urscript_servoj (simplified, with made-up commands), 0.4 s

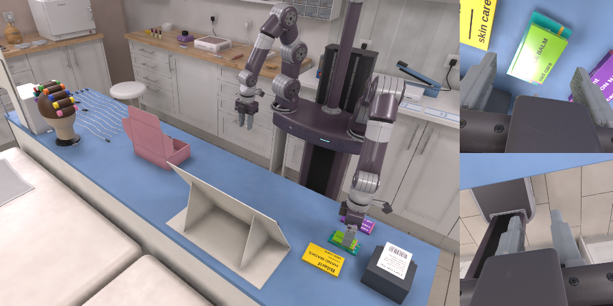R joints 22 -6 22 138 -1 27 -21, 255 -267 183, -1 0 -100, 0 -100 0, 34. L joints 18 38 21 93 0 28 -92, 453 313 63, 0 0 -100, -96 -28 0, 89. Torso joints 708. Base. Camera 1254 423 860, -65 -51 -57, -62 78 2
right: servoj([0.3756, -0.1072, 0.3784, 2.4056, -0.0150, 0.4752, -0.3668])
right: rq_move(163)
left: servoj([0.3075, 0.6613, 0.3705, 1.6153, 0.0036, 0.4905, -1.6020])
left: rq_move(13)
set_torso([0.708])
set_base([0.000, 0.000, 0.0000])

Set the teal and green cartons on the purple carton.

left: servoj([0.3089, 0.6521, 0.3765, 1.6229, 0.0031, 0.4824, -1.8646])
